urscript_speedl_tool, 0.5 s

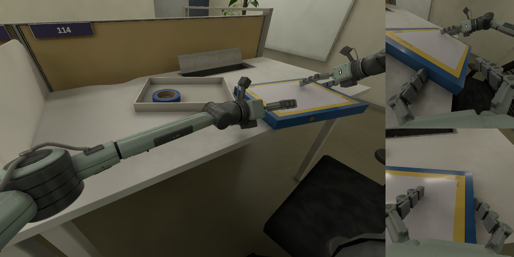R 514 282 698, -31 62 72, 95 19 25, 116. L 262 268 474, 83 20 51, 53 -57 -63, 116. Camera 318, 0 59 80, 100 0 0

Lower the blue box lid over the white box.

speedl(in_tool([0.035, -0.023, -0.033, 0.00, 0.00, 0.00]), a=5) # right
rq_move(0) # right
speedl(in_tool([0.043, 0.030, 0.001, 0.00, 0.00, 0.00]), a=5) # left
rq_move(3) # left
